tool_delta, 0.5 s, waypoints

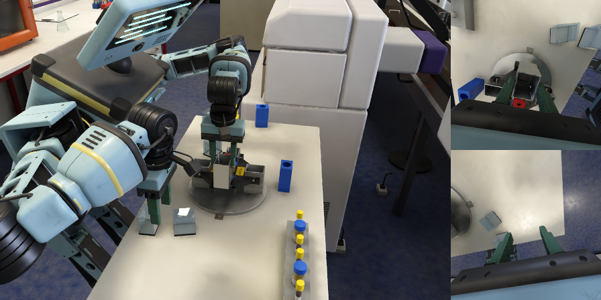R -133 531 627, 0 100 1, -19 1 -98, 55. L 1 562 875, 1 100 0, -98 1 18, 43. Base. Camera 727, 1 52 86, 100 -1 0

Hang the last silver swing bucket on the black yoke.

R500500500 L500499525500501499490 B500500500
